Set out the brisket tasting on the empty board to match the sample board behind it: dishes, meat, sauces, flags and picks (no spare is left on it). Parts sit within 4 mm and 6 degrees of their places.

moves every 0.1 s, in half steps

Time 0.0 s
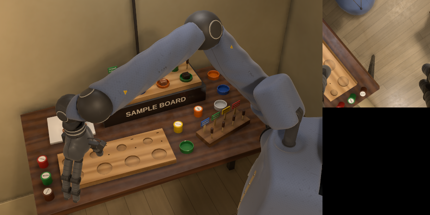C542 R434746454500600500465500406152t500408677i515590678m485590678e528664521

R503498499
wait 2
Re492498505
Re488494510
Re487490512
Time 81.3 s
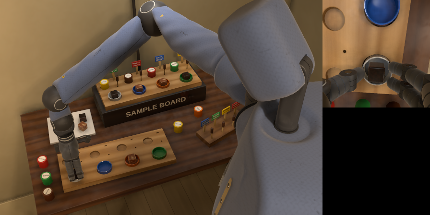C542 R406809510499600500531500405039t500469677i515530678m485530678e491672556

R501470498t500497500i500503500m500502500
R500464504500508500500e503480503
R501466515501518498500t500498500m500502500e503484503
R501472532501528498500e511492506
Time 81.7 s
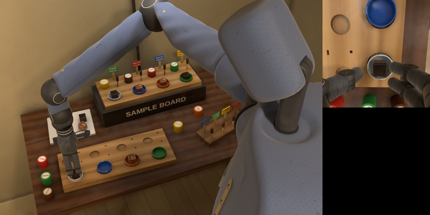C542 R406803513500600500522500403043t500466677i515532678m485532678e493669558

R501478549500534500500
R498482563500536500500
R499490572500538500500
R498492574502538501500
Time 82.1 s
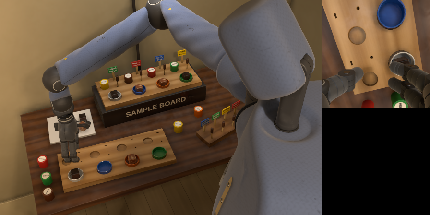C542 R405800528500600500495500400044t500466677i515533678m485532678e498668560

R499492577502540501500
R498494574500538500500
R497494576500538500500e507504505
R498496574502538501500
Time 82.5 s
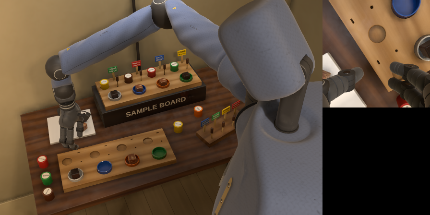C542 R404800545500600500467500406044t500466677i515533678m485532678e502669563

R497496576502538501500
R498496578500538500500
R500498575500538500500
R498498574502538501500
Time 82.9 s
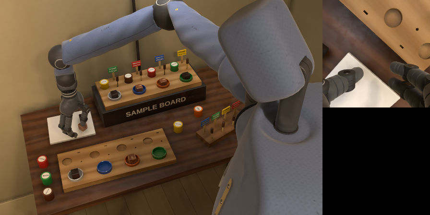C542 R403800562500600499441500419044t500466677i515533678m485532678e504671564

R497498576502538501500e489508494
R498500574503538499500
R498500574503538499500
R499502570502538501500
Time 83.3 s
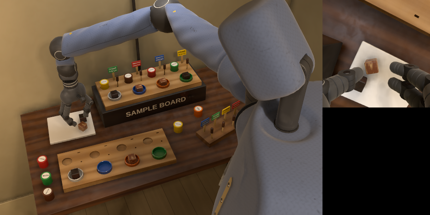C542 R402801579501600500420501439044t500466677i515533678m485532678e502673562

R499500570502538501500
R499500559502538501500
R500504547502536501500
R499504532502528501500
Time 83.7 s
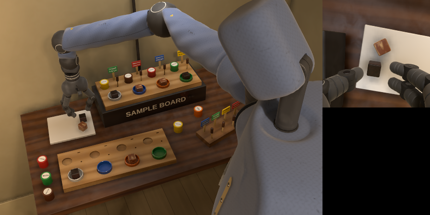C542 R401802591501600500407501463044t500466677i515533678m485532678e499676561

R500504522502520501500
R503502510500512500500
hold
hold
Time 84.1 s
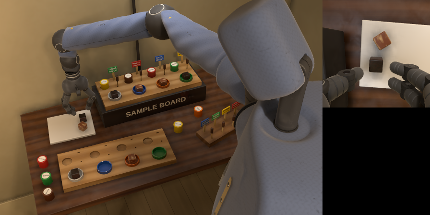C542 R401803594501600499404500470044t500466677i515533678m485532678e498678560

hold
hold
hold
R502494494
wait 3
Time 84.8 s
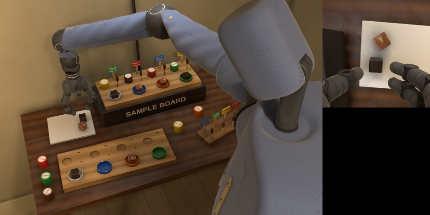C542 R401803593501600500405500470044t500466677i515533678m485532678e498678560

R504510495502500501500
R506522496
R506530496
R501530496499498502500
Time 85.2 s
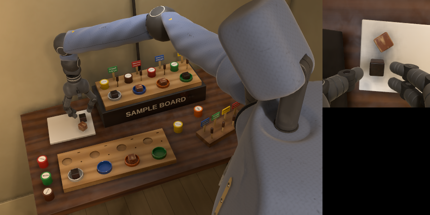C542 R402808593501600500405501470044t500466677i515533678m485532678e498680560

R501528496
R503520497e483512487
R501508496e487508489
R501498496502500501500
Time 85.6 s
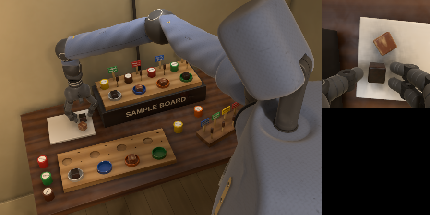C542 R402813593500600500405500469044t500466677i515533678m485532678e497682559

hold
Rt500504500i500496500m500495500
Rt500512500i500488500m500488500
Rt500512500m500488500
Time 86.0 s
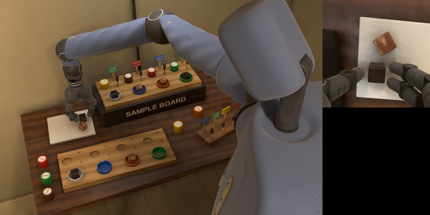C542 R402813593500600500405500469035t500470677i515529678m485528678e497682559

Rt500512500i500488500m500487500
Rt500502499i500499499m500498499
Rt500503499i500498499m500497499
Rt500504499i500497499m500496499
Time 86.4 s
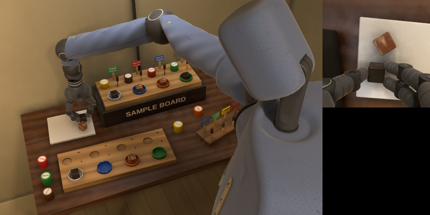C542 R402813593500600500405500469026t500475677i515524678m485523679e497682559

Rt500505499
Rm500496499
hold
hold
R503476497
